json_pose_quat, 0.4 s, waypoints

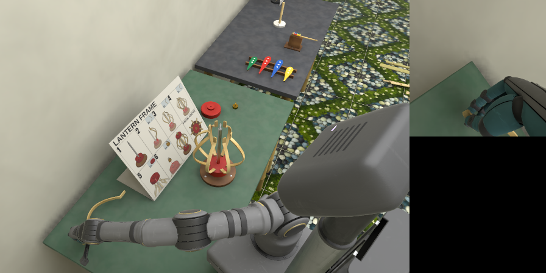R 511 437 43, 4 -8 -100, 92 40 0, 0, tips 14 34 104, 19 45 105, 3 44 104. Base. Camera -56 413 1066, 46 -44 -77, -69 -72 0
{"arm": {"position": [0.511, 0.437, 0.043], "rotation": [0.039, 0.549, 0.835, -0.023], "gripper": 0.000, "thumb": [0.014, 0.034, 0.104], "index": [0.019, 0.045, 0.105], "middle": [0.003, 0.044, 0.104]}, "base": [0.000, 0.000, 0.000]}

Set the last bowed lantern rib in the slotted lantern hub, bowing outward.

{"arm": {"position": [0.493, 0.437, 0.158], "rotation": [0.083, 0.504, 0.839, 0.186], "thumb": [0.018, 0.062, 0.089], "index": [0.015, 0.027, 0.096], "middle": [0.004, 0.032, 0.097]}}
